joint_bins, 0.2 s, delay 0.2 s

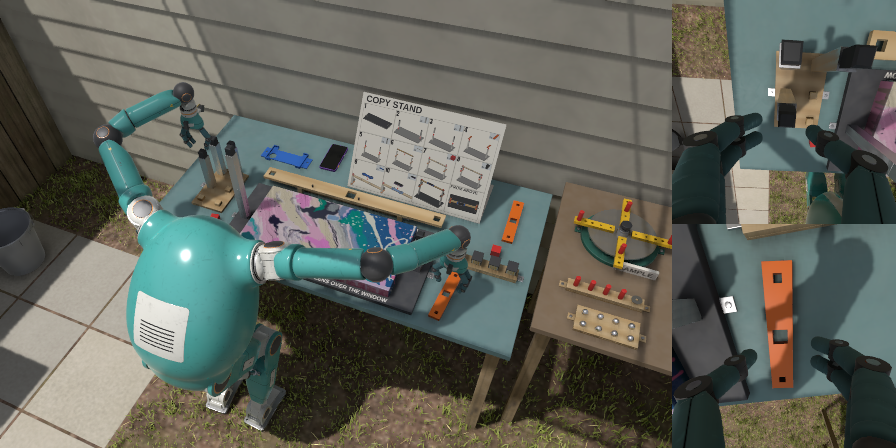R joints 94 117 -90 67 119 -75 64, 365 -719 778, 0 0 -100, -9 -100 0, 59, tips 0 -39 145, 12 37 147, -12 37 147. L joints 139 88 -86 96 -70 100 -50, 522 319 935, 0 0 -100, 0 -100 0, 47, tips 0 33 145, 12 -32 147, -12 -32 147. Torso joints 293. Base. Camera -768 -876 2346, 59 29 -75, 40 -92 -4

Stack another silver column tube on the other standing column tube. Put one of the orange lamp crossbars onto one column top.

128 128 128 128 128 128 128 120 128 128 128 128 128 128 128 128 128 128 128 128 128 128 128 128 97 128 128 128 128 128 128 128 128 128 128 128 128 128
